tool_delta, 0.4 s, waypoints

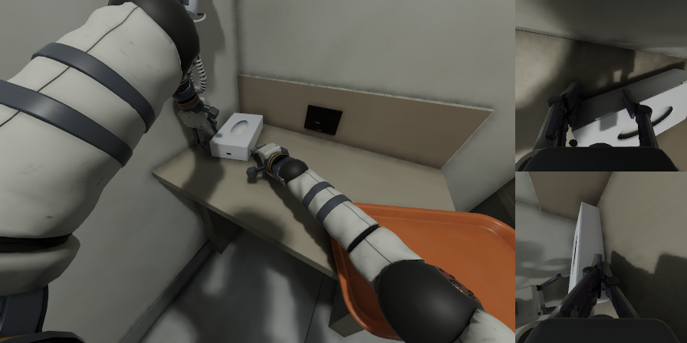R 0 332 500, -36 30 88, 35 92 -17, 0. L -168 318 551, 19 94 28, 36 -33 87, 69. Camera 359, 0 65 76, 100 0 0

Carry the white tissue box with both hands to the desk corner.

R489497505501499500500 L490501506499497500499
